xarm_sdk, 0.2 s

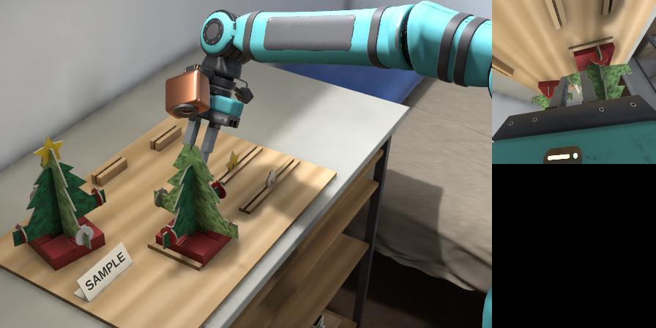R 683 -18 123, 4 53 -85, -100 9 1, 24. Camera 134 877 842, 36 -73 -57, -89 -45 1
arm.set_servo_cartesian([683.3, -18.5, 122.6, 179.6, 32.3, -95.3])
arm.set_gripper_position(188)

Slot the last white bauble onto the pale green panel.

arm.set_servo_cartesian([653.7, -69.2, 115.4, 179.4, 32.2, -95.3])
